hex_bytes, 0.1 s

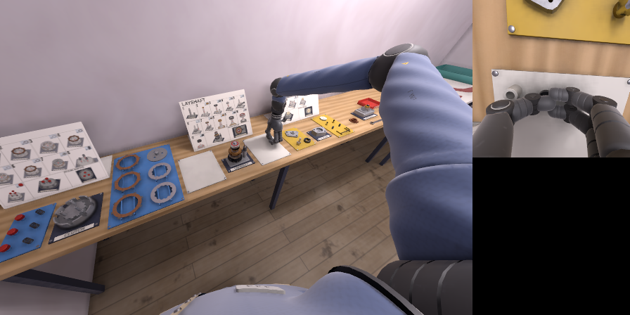R 232 665 808, 1 100 -3, 44 -3 -90, 0, tips 0 -4 155, 15 5 157, -15 5 157. Camera 1478, 0 71 70, 100 0 0

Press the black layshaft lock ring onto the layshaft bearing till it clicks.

7FE8027F5800800800FFF8008157FD800800800800800800
